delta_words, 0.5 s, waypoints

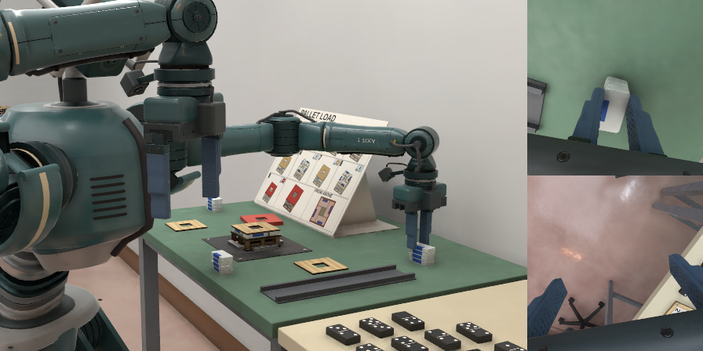R -91 184 858, 0 100 0, 39 0 92, 110. L 320 414 1490, 0 100 -1, 84 0 55, 25. Base. Camera 456, 0 18 98, 100 0 0

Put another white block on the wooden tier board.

L left 14 up 23 away 4 cw 1 close 9 B500500500
